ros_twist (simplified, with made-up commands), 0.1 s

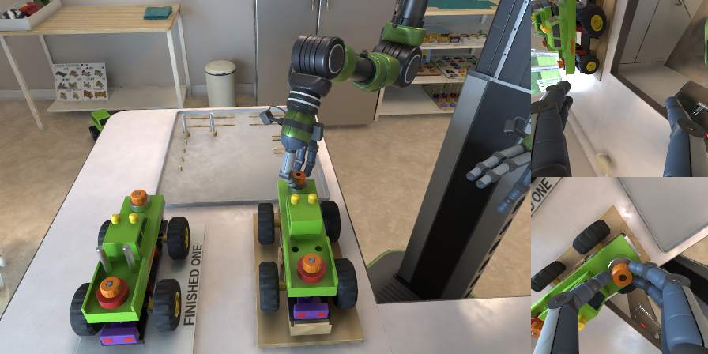R 537 -141 1088, -3 -1 -100, -93 -36 3, 27, tips 0 -22 144, 12 21 146, -12 24 147. L 298 141 1100, 65 -24 -72, -68 25 -69, 126, tips 0 75 145, 12 -74 147, -12 -74 147. Base. Camera 965 287 1567, -49 -61 -63, -78 63 0

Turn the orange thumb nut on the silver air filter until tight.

right_twist: {linear: {x: 0.001, y: -0.004, z: 0.002}, angular: {x: 0.01, y: 0.01, z: 0.34}}
right_gripper: {position: 0.027}
right_thumb: {thumb_x: 0.000, thumb_y: 0.000, thumb_z: 0.000}
right_index: {index_x: 0.000, index_y: 0.000, index_z: 0.000}
right_middle: {middle_x: 0.000, middle_y: 0.000, middle_z: 0.000}
left_twist: {linear: {x: 0.000, y: 0.000, z: 0.000}, angular: {x: 0.00, y: 0.00, z: 0.00}}
left_gripper: {position: 0.126}
left_thumb: {thumb_x: 0.000, thumb_y: 0.000, thumb_z: 0.000}
left_index: {index_x: 0.000, index_y: 0.000, index_z: 0.000}
left_middle: {middle_x: 0.000, middle_y: 0.000, middle_z: 0.000}
cmd_vel: {linear: {x: 0.000, y: 0.000}, angular: {z: 0.00}}
